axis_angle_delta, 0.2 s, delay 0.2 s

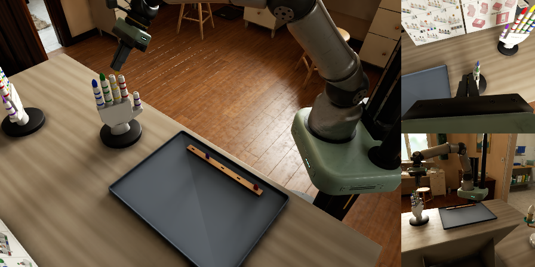R 705 -63 279, 53 37 -77, 57 -82 -1, 3. Base. Camera 531 684 743, -6 -70 -71, -100 8 1

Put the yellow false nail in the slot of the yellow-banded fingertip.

position: 2.3 -1.2 -0.1; rotation: -0.02 -0.02 -1.00 11.8; gripper: 0.0
base: 0.0 0.0 0.0
